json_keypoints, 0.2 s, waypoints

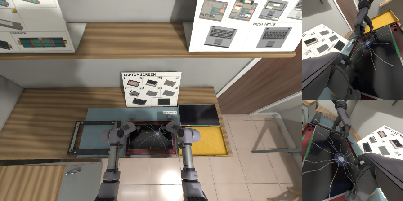R 388 -124 45, 0 9 -100, 63 77 8, 40, tips 13 8 116, 24 83 117, 5 43 74, -11 40 66, -27 38 59. L 386 130 46, 0 -9 -100, -64 76 -7, 40, tips 13 -8 116, 24 -83 117, 5 -43 74, -11 -40 66, -27 -38 59. Base. Head 0 64. Camera 222 0 917, 43 0 -90, 0 -100 0
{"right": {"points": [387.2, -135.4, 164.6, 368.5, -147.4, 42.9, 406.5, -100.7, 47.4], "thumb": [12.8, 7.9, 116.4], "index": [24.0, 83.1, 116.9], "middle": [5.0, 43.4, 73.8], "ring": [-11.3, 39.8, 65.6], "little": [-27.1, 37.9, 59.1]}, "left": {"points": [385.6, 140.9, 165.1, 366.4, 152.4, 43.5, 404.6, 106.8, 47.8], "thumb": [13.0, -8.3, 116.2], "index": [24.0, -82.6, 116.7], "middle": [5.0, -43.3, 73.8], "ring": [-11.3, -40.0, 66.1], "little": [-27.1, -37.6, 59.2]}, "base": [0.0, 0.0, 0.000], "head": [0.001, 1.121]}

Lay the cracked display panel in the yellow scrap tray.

{"right": {"points": [387.3, -132.4, 177.5, 373.1, -137.3, 56.3, 401.9, -102.5, 60.0], "thumb": [19.8, 14.9, 113.4], "index": [24.2, 83.0, 116.9], "middle": [5.0, 44.1, 73.2], "ring": [-11.4, 39.8, 65.7], "little": [-27.5, 38.3, 59.0]}, "left": {"points": [385.7, 137.8, 178.0, 371.0, 142.4, 56.9, 400.0, 108.5, 60.4], "thumb": [19.3, -14.5, 113.7], "index": [24.2, -82.5, 116.8], "middle": [5.0, -44.0, 73.2], "ring": [-11.5, -40.0, 65.5], "little": [-27.3, -37.4, 58.8]}, "base": [0.0, 0.1, 0.000]}
